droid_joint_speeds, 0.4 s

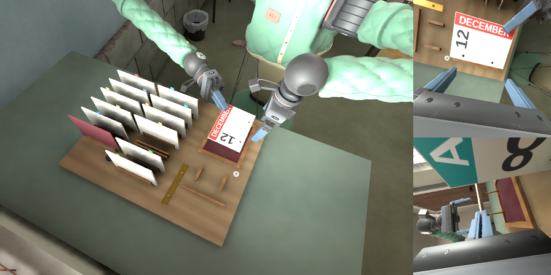R joints 98 48 -111 132 -30 -23 24, 647 40 934, 45 89 -9, 2 -10 -99, 3. L joints 120 53 -109 120 -69 72 -16, 660 174 979, 5 -23 -97, -98 -19 0, 110. Torso joints 498. Base. Camera 1087 260 1530, -45 -29 -85, -57 82 2

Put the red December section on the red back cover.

[-0.06, 0.00, 0.02, -0.01, -0.04, 0.00, -0.01, 1.00, 0.00, 0.00, 0.00, 0.00, 0.00, 0.00, 0.00, 0.00, 0.000, 0.000, 0.000, 0.000]
